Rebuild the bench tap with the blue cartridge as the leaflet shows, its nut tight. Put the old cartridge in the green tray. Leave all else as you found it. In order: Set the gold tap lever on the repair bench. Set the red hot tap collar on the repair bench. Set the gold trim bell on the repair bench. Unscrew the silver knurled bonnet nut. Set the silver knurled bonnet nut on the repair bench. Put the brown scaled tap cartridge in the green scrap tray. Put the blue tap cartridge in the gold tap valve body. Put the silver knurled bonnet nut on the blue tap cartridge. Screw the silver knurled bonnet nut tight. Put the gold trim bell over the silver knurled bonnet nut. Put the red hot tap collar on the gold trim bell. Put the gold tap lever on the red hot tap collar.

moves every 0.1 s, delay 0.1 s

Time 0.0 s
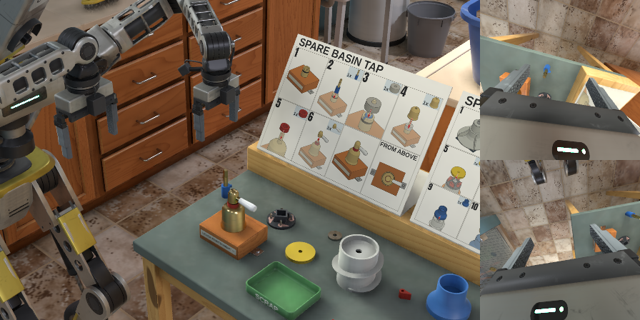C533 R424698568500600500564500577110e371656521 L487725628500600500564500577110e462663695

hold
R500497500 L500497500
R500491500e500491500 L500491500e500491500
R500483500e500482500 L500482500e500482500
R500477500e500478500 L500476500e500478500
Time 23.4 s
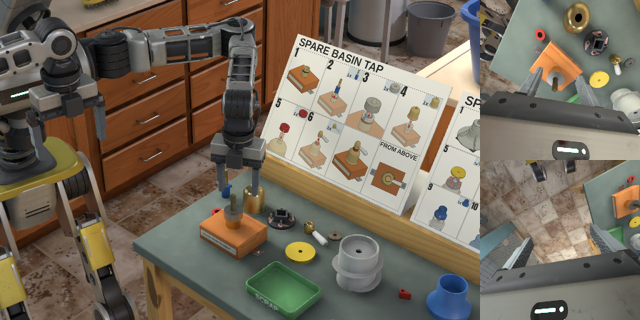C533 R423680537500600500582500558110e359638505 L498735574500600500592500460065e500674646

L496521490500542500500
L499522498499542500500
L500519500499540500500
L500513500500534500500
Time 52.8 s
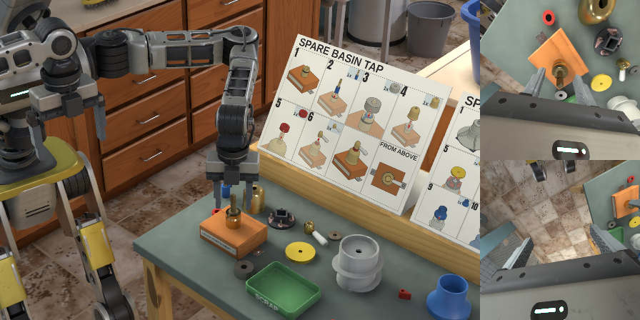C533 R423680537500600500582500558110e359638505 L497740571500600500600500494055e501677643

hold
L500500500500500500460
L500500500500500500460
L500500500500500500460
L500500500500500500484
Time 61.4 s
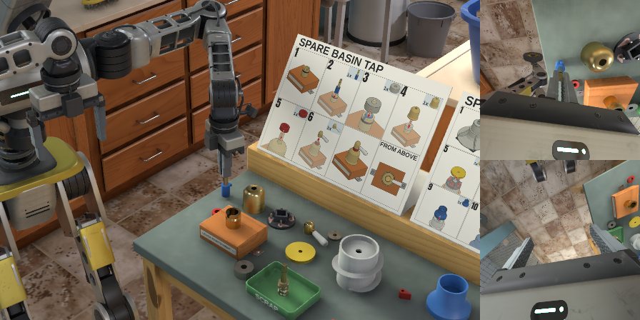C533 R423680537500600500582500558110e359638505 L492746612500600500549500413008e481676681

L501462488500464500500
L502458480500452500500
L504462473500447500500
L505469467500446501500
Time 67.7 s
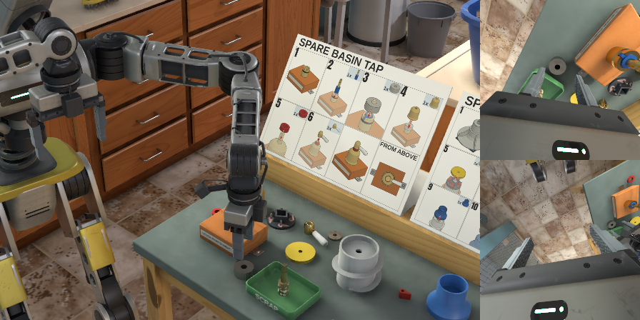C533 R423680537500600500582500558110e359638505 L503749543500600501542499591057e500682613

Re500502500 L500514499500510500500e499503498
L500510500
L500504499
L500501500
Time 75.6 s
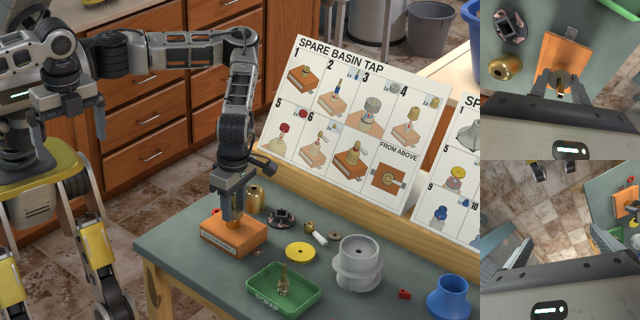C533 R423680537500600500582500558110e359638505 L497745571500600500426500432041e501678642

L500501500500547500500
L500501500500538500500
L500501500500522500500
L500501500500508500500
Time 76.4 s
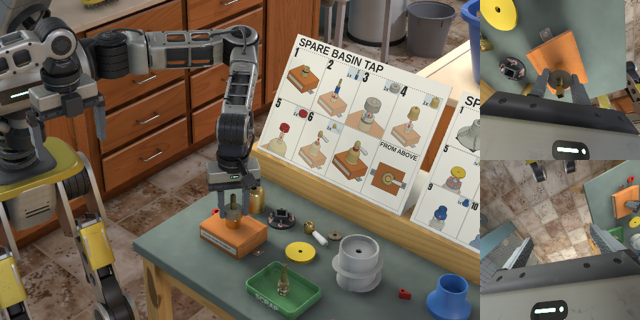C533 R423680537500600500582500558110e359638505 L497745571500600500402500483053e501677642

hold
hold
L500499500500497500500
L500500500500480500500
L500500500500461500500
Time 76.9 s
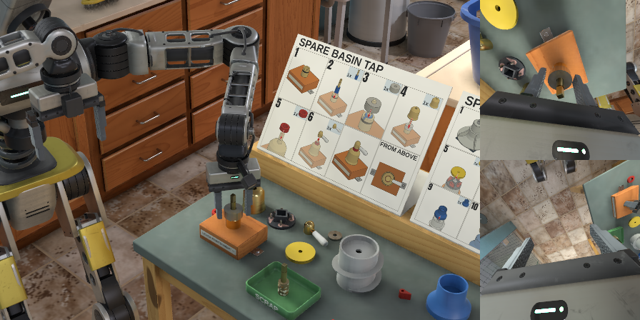C533 R423680537500600500582500558110e359638505 L497745571500600500403500476053e501677642

L500500500500449500500
L500500500500444500500
L500500500500443500500e501497500
L500500500500443500500
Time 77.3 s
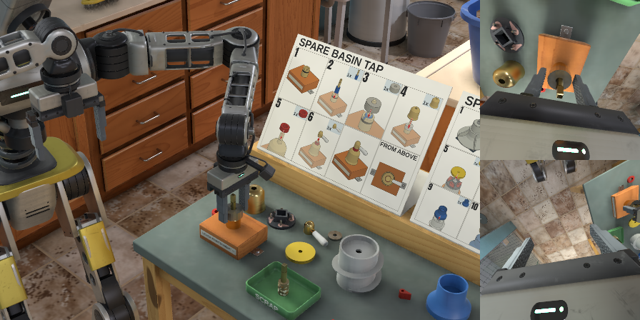C533 R423680537500600500582500558110e359638505 L497746571500600500447500415053e501677642

L500499500500443500500
L500500500500443500500
L500500500500443500500
L500500500500443500500
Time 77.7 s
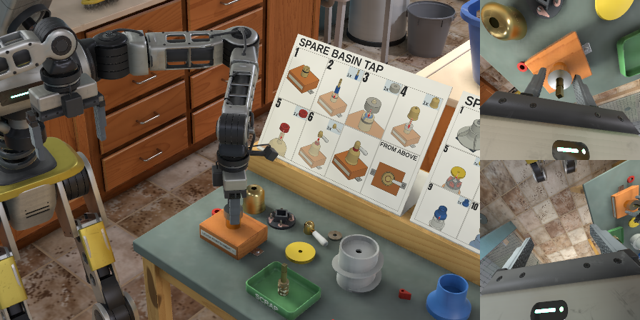C533 R423680537500600500582500558110e359638505 L497745571500600500520500402053e501677642

L500500501500443500500e500499500
L500500500500442500500
L500500500500442500500
L500500500500443500500
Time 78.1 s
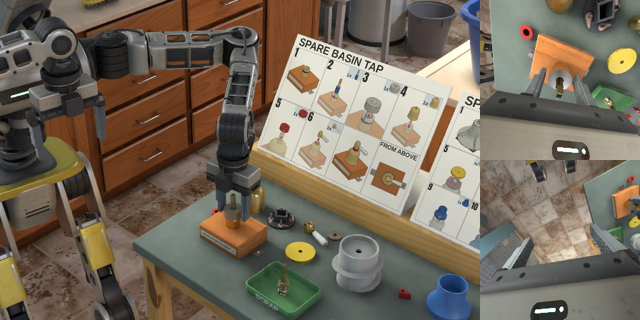C533 R423680537500600500582500558110e359638505 L497745571500600500593500463053e501678642

L500499500500443500500e500499501
L499500500500443500500
L500500500500443500500
L500500500500443500500e501498500
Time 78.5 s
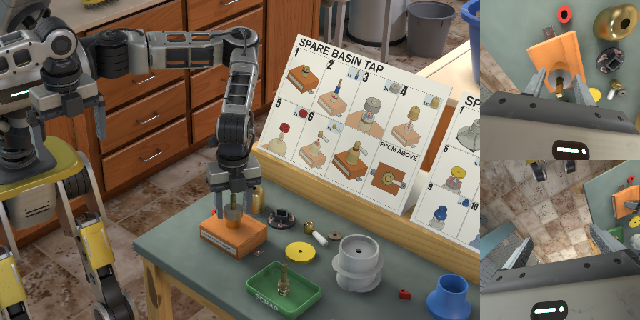C533 R423680537500600500582500558110e359638505 L497745571500600500593500537053e501678642

L500500500500443500500
L500500500500443500500
L500500500499443500500
L500500500499442500500
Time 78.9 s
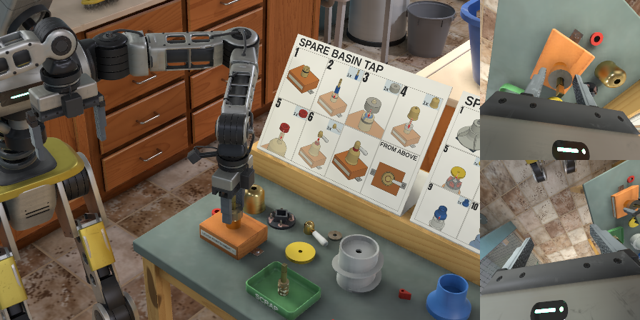C533 R423680537500600500582500558110e359638505 L497745571500600500531500595053e501678642

L500499500500442500500e500500500
L500500500500444501500
L500501500500447500500
L500500500500453500500e500499500
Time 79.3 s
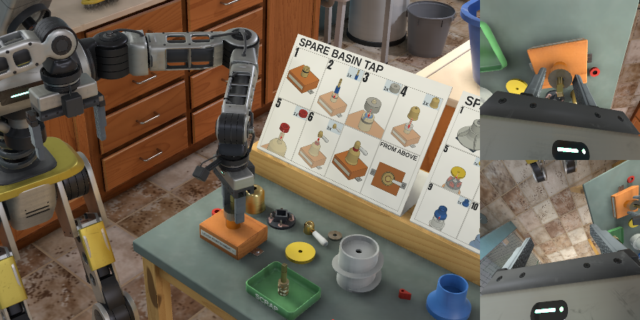C533 R423680537500600500582500558110e359638505 L497745571500600500448500585053e501679642

L500500500500472500500
L500500500500490500500
hold
hold
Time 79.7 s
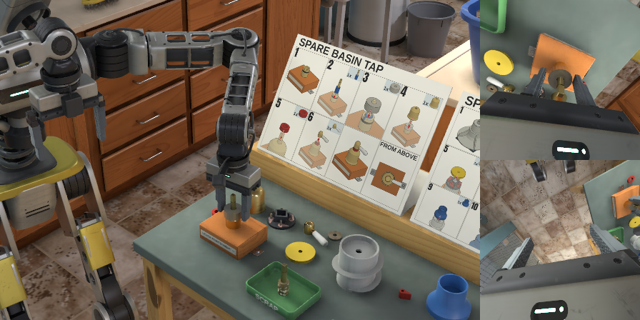C533 R423680537500600500582500558110e359638505 L497745571500600500415500553053e501678642

L500500500500501500460
L500500500500500500460
L500500500500500500460
hold
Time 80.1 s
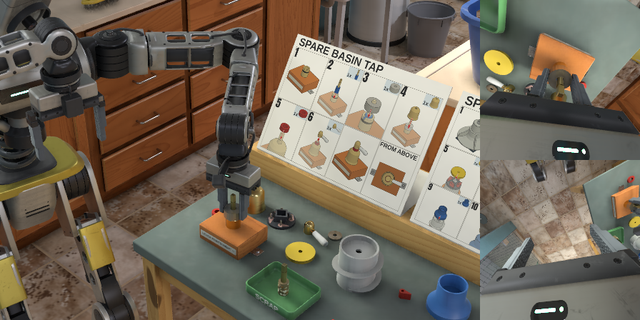C533 R423680537500600500582500558110e359638505 L497745571500600500416500554041e501678642

L500500500500503500500
L500500500500520500500
L500500500500540500500
L500500500500551500500
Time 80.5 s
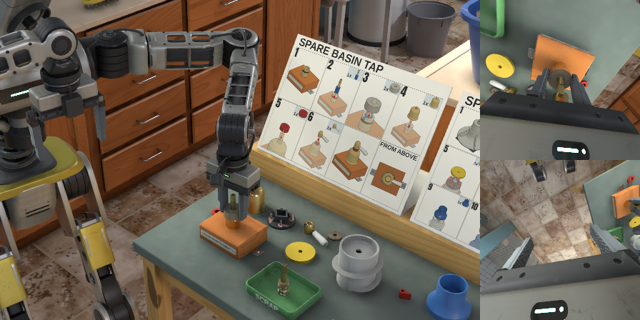C533 R423680537500600500582500558110e359638505 L497745571500600500423500564041e501678642

L500500500500555500500e501496500
L500500500500557500500
L500500500500558500500
L500500500500558500500
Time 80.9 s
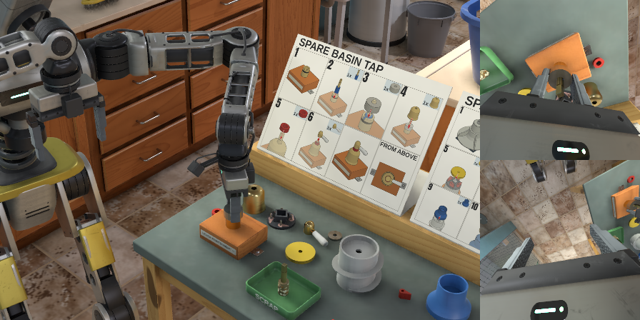C533 R423680537500600500582500558110e359638505 L497745571500600500505500600041e501678642

L500500500500557500500
L500500500500557500500
L500500500500557500500e500498500
L500500500500557500500
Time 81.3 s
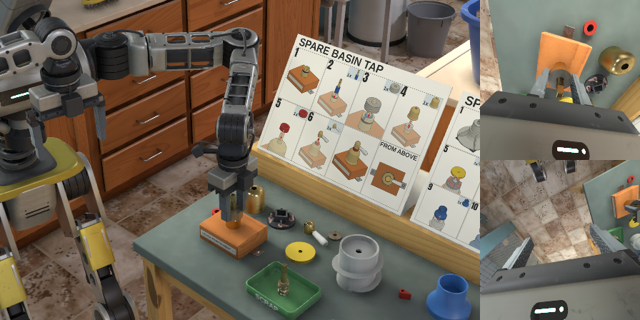C533 R423680537500600500582500558110e359638505 L497745571500600500573500569041e501678642

L500500500500557500500
L500500500500558500500
L500500500500558500500e501496499
L500500500500557500500
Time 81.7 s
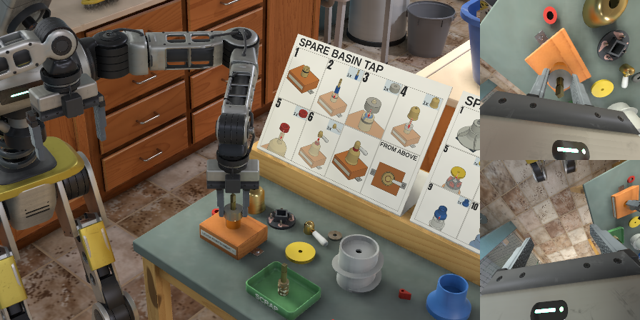C533 R423680537500600500582500558110e359638505 L497745571500600500597500477041e501677642

L500500500500557500500
L500500500500557500500
L500500500500557500500
L500500500500558500500
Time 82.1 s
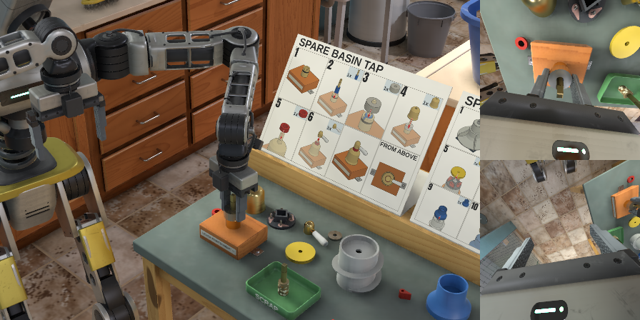C533 R423680537500600500582500558110e359638505 L497745571500600500546500411041e501678642

L500500500500558500500e501496499
L500500500500557500500
L500500500500557500500
L500500500500557499500
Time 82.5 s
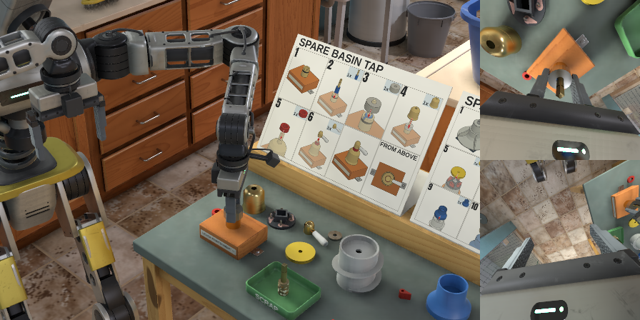C533 R423680537500600500582500558110e359638505 L497745571500600500471500404041e501677642

L500500500500557499500
L500500500500554500500
L500500500500547500500e501496499
L500500500500528500500
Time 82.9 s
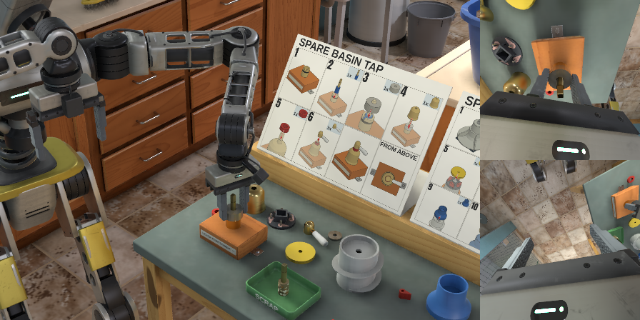C533 R423680537500600500582500558110e359638505 L497746571500600500406500466041e501677642

L500500500500510500500
hold
hold
L500500500500500500512
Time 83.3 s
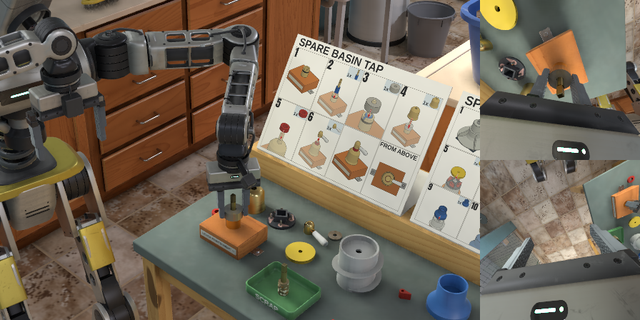C533 R423680537500600500582500558110e359638505 L497746571500600500402500483041e501676642

hold
hold
hold
L500500500500496500500
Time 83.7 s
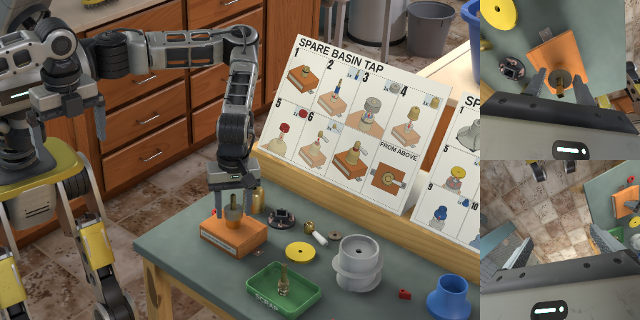C533 R423680537500600500582500558110e359638505 L497746571500600500402500483053e501676642

L500500500500479500500
L500500500500461500500
L500500500500450500500
L500500500500445500500
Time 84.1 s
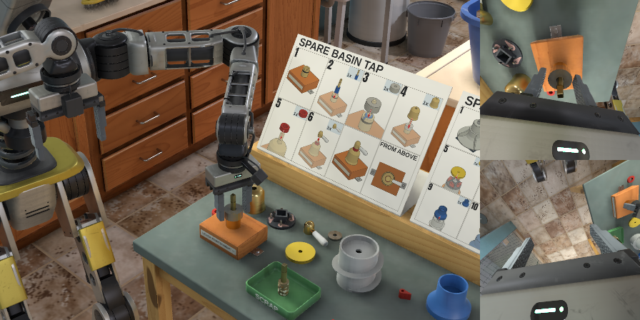C533 R423680537500600500582500558110e359638505 L497746571500600500423500437053e501677642

L500500500500443500500
L500500500500442500500e501497499
L500500500500442500500
L500500500500443500500
